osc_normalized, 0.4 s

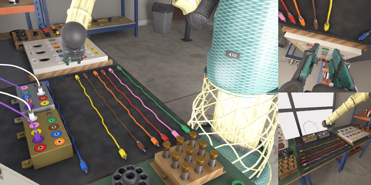R 623 -527 123, -36 -67 -65, 88 -48 0, 35. Base. Camera 1183 323 531, -66 -56 -51, -65 76 0

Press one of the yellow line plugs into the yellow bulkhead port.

[-0.100, -0.049, -0.310, -0.312, 0.145, 0.136, 0.37, 0.000, 0.000, 0.000]
